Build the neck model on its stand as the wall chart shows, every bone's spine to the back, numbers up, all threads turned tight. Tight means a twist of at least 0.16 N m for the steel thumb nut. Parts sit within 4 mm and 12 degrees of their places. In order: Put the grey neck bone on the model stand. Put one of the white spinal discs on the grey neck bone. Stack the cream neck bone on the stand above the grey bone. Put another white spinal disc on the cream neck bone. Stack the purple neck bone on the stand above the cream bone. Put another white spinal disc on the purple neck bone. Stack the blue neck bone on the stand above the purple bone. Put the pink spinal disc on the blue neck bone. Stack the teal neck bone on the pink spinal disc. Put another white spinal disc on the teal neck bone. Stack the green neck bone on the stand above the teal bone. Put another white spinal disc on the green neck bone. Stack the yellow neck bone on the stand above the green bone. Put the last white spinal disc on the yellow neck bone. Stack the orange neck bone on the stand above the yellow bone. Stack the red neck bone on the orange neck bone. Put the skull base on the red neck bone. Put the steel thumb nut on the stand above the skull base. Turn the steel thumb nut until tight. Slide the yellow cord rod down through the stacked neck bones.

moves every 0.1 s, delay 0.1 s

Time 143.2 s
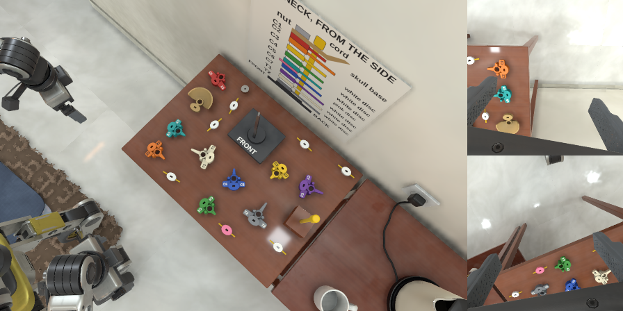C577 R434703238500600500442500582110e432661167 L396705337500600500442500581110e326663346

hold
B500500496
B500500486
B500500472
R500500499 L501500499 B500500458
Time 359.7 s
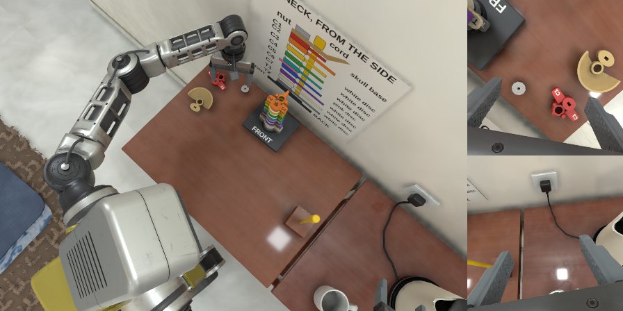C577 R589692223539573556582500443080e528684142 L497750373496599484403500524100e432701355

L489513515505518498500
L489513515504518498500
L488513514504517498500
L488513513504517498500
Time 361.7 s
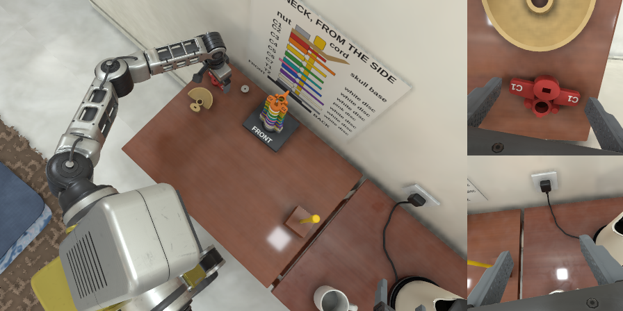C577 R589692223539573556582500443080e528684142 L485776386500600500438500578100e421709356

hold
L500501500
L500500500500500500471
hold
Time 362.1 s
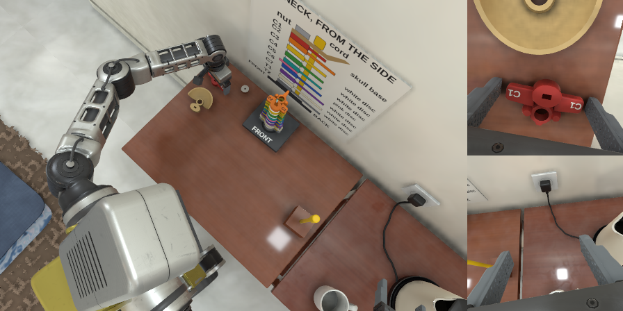C577 R589692223539573556582500443080e528684142 L485779386500600500438500578099e422710355

hold
hold
L500498500
L500491500
L500481500
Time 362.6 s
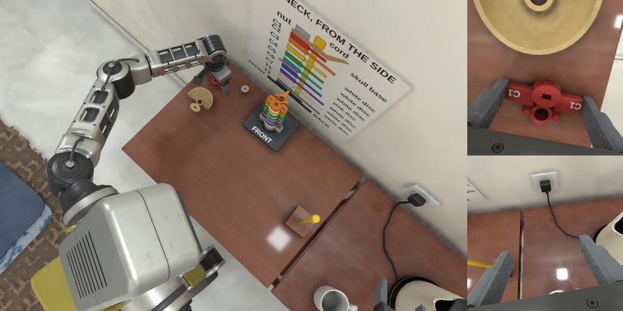C577 R589692223539573556582500443080e528684142 L485778386500600500438500578085e421710355

L501473496501500499500
L503468492
L507463483502499498500
L510461475503499496500
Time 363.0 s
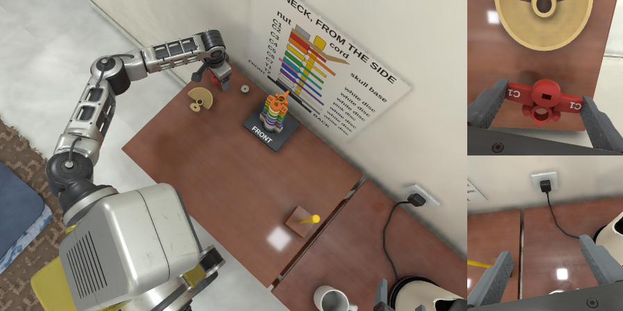C577 R589692223539573556582500443080e528684142 L486766384501600501438500578085e418706357

L512460470503501495500
L515460468503502495500e498487503
L517460468504503494500
L517459470505504493500
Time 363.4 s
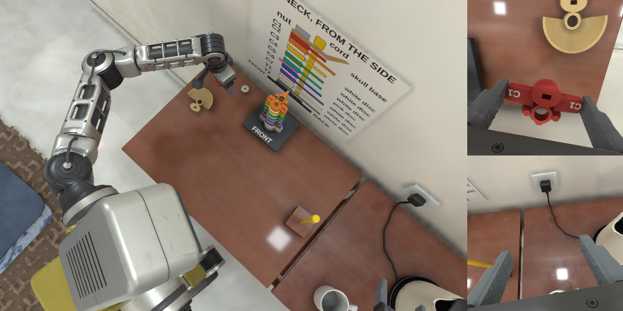C577 R589692223539573556582500443080e528684142 L491750372508599507439500579085e416702358

L519458473505504493500
L521457475504504494500
L524456479503504495500
L525455484502502496500
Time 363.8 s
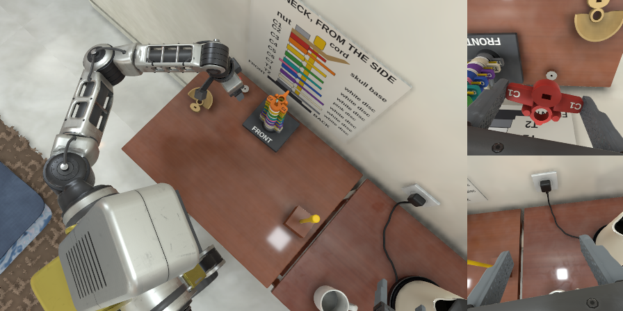C577 R589692223539573556582500443080e528684142 L501729359519597514444499583085e423695359

L527455488500499498500
L530458490499496501500e540473490
Re500500500 L535465489497492505500e546464483
L538474486494490508500e548461476
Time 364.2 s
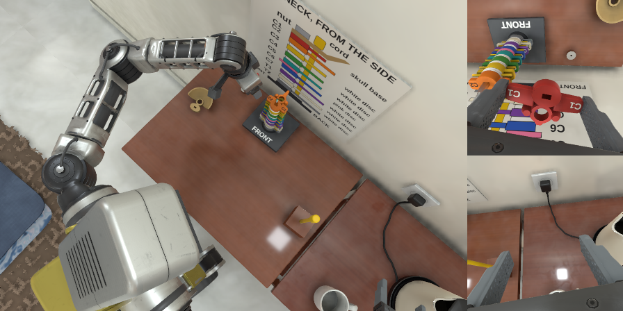C577 R589692223539573556582500443080e527684142 L514711354519597514441500581085e440683354

L535487484493489508500e546470472
L529499484494489507500e540484472
L521508486494491506500
L514511489495492505500
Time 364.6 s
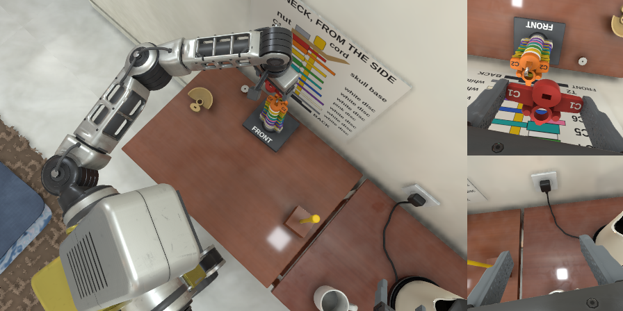C577 R589692223539573556582500443080e528684142 L528706347505600506429500570085e458675342

L508511493496494504500
L504509496497496502500
L501505498
hold
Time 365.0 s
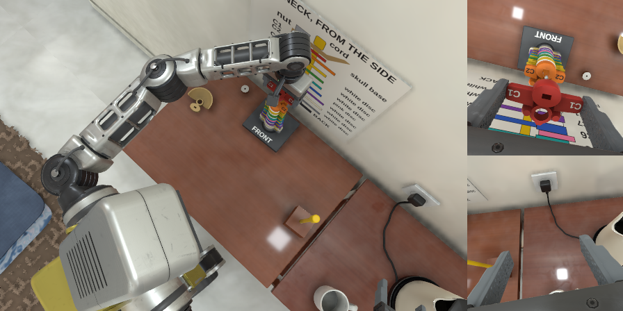C577 R589692223539573556582500443080e528684142 L531710344500600500423500564085e462676339

hold
L500507500500501501500
L500513500500502501500
L500516500500502500500
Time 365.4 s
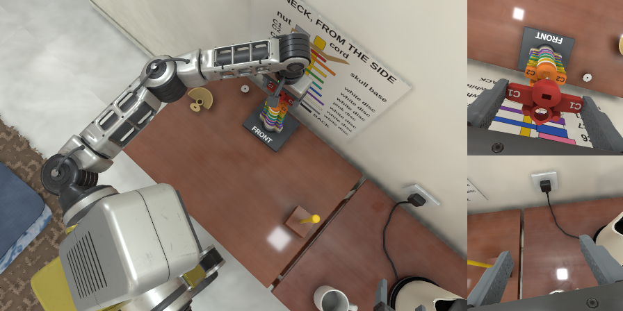C577 R589692223539573556582500443080e528684142 L531711344500600500424500565085e462677339

L500515500
L500517501
L500518501
L501516501
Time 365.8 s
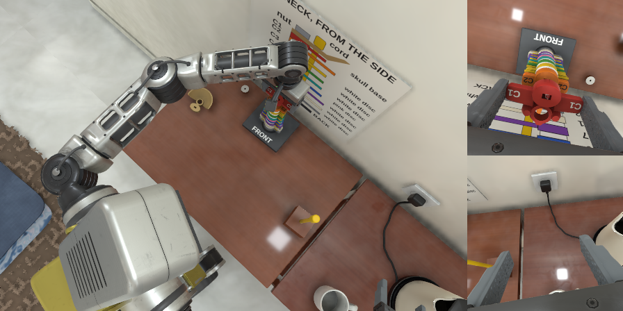C577 R589692223539573556582500443080e528684142 L531719344500600500425500566085e461682341

L501512501500500500515
L501507501
hold
hold
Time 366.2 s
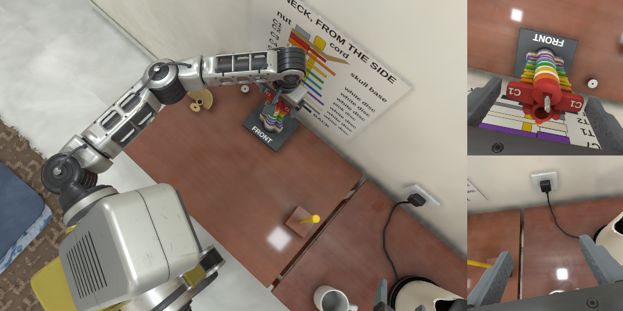C577 R589692223539573556582500443080e528684142 L531724344500600500425500566100e461684341

hold
hold
L500488500
L499476499
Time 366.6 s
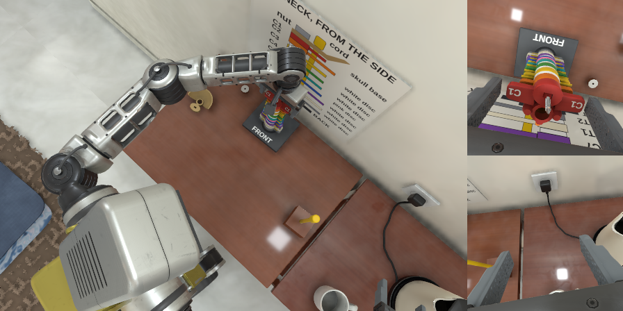C577 R589692223539573556582500443080e528684142 L531723344500600500425499566100e461684341

L494470498501501499500
L488471498503501497460e486485511
L476485497504501496460e472489522
L466502495505502495462e459499529
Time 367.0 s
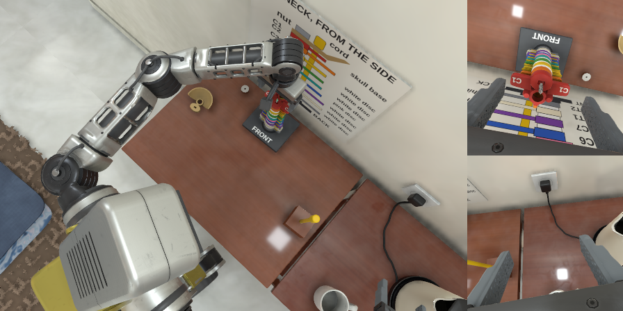C577 R589692223539573556582500443080e528684142 L525711343504600504426500567061e454677345

L459514495505503495500
L456519497505503495500
L457525501505502495500
L460529506504502496500
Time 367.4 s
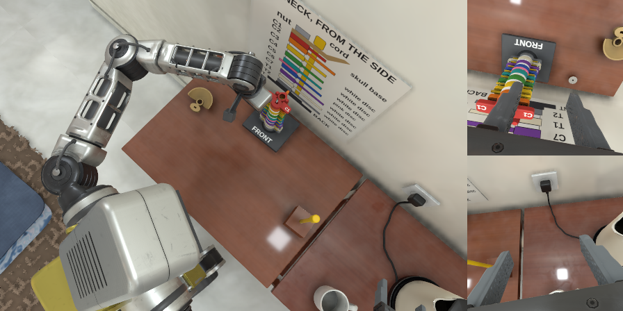C577 R589692223539573556582500443080e528684142 L509717342511599512428500570054e439681354

L465533513503501497500
L471536520502500498500
L475538524
L477539526500499501500
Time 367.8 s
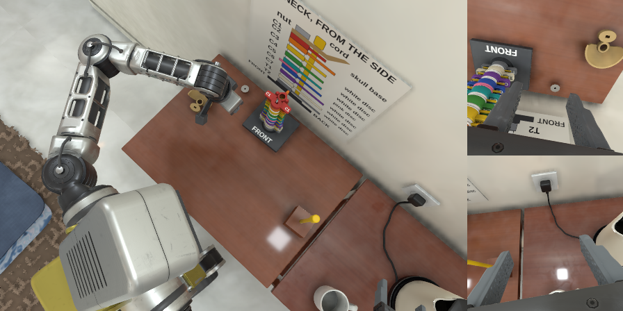C577 R589692223539573556582500443080e528684142 L495732349516597516429500570054e420689360

L475538524498497502500
L471536520496496503500
L467535516495496505500
L465534512494495506500
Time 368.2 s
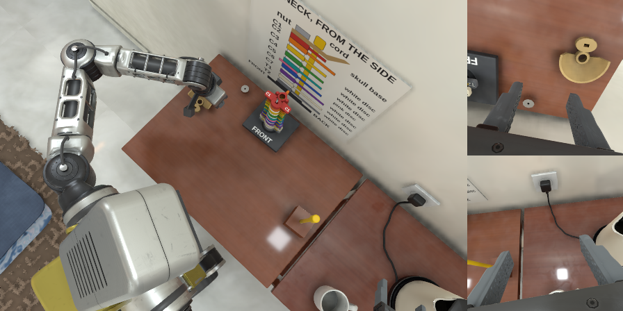C577 R589692223539573556582500443080e528684142 L481751359510599512426500567054e404695359

L468531508494495506500
L472527505494495505500
L479523503494496504500
L486520501495497504500
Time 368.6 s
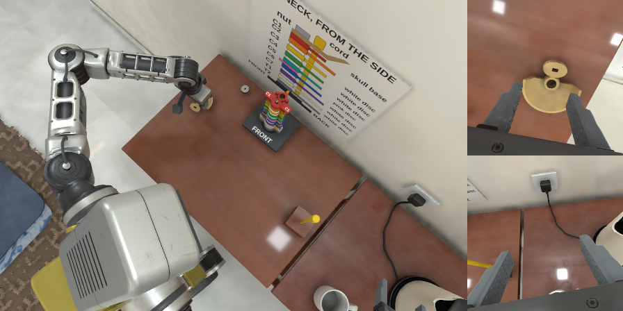C577 R589692223539573556582500443080e528684142 L469763361502600503421500561054e396697358

L493514500497498503500
hold
hold
L501501500
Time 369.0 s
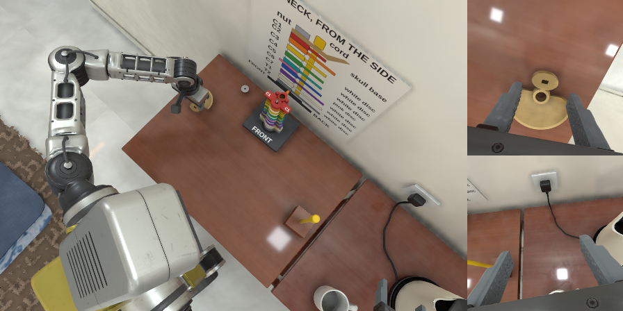C577 R589692223539573556582500443080e528684142 L467767361500600500420500560054e396698358

L500512500
L499522500
L500524500
L500521500
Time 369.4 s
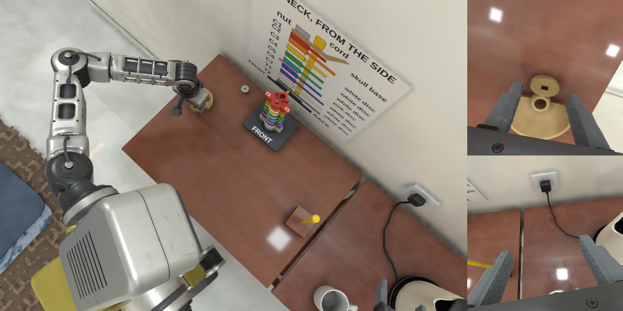C577 R589692223539573556582500443080e528684142 L467773361500600500420500560054e397700358

L500516500
L500510500
hold
L500501500
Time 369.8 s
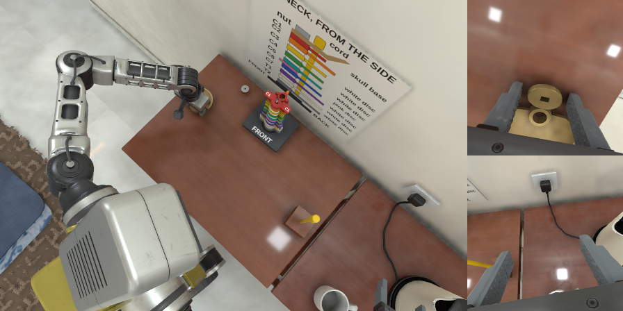C577 R589692223539573556582500443080e528684142 L467779361500600500420500560054e398703357

L500500500500501500471
hold
L500500500500500500500
hold
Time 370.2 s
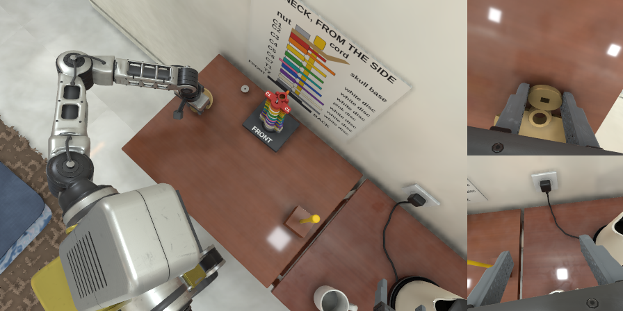C577 R589692223539573556582500443080e528684142 L467779361500600500420500560039e398703357

L501498500
L501491500
L501482499
L502475499e498488502
L505469497
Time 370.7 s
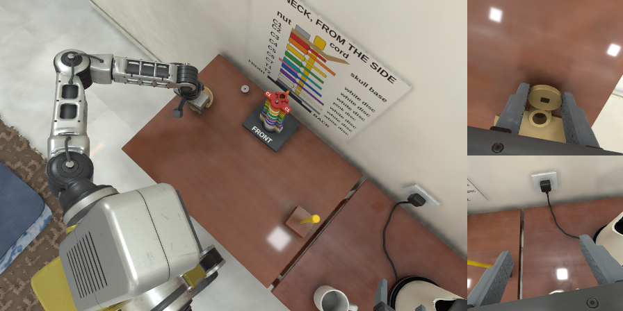C577 R589692223539573556582500443080e528684142 L467774361500600500420500560039e397702357

L513464493500501500500
L520462489
L526461488501501500500
L529460488502502498500
